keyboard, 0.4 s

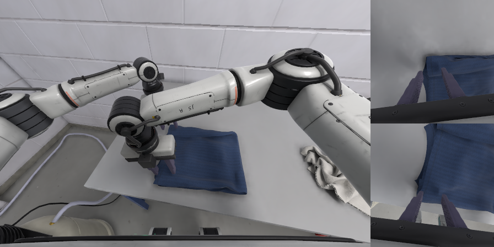R -71 422 165, 14 99 -1, 99 -14 0, 50. L -72 423 368, 19 98 -1, 98 -19 1, 50. Base. Head 0 48. Camera 1287, 0 74 67, 100 0 0

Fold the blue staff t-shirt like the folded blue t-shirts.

R> a16 f12 s1 e5 l1 L> d4 f11 i1 e6 l1
